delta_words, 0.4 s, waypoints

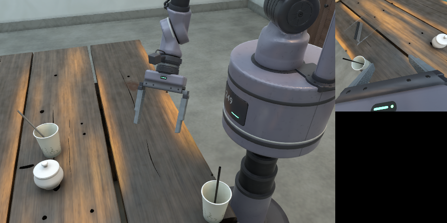R -30 526 658, -19 83 -52, -95 -2 31, 110. Camera 1517, 0 59 81, 100 0 0

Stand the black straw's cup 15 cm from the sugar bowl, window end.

R right 135 down 66 near 70 ccw 21 tipright 1
